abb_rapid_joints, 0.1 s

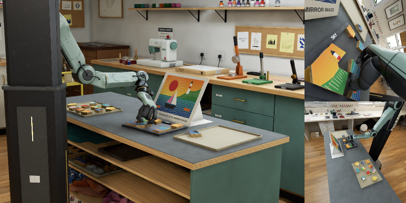R joints 53 22 66 -40 -103 73, 259 -450 23, -26 28 -92, -74 -67 0, 26, tips 22 25 129, 22 87 131, 8 53 83, -13 49 74. Torso joints 790. Base. Camera -2019 -658 599, 98 7 -20, 7 -100 0
MoveAbsJ [52.8,21.6,66.5,-40.2,-103.0,73.1], vmax, fine, tool0;
g_MoveTo 25.9;
Set_thumb [21.6,24.9,129.4];
Set_index [22.1,86.9,130.8];
Set_middle [7.9,52.8,82.6];
Set_ring [-13.3,49.1,73.6];
Set_torso [790.4];
Set_base [0.0,0.0,0.0];

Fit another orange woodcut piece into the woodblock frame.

g_MoveTo 26.7;
Set_thumb [21.6,24.9,128.4];
Set_index [21.7,87.7,130.7];
Set_middle [7.9,52.8,88.6];
Set_ring [-13.3,48.1,78.6];
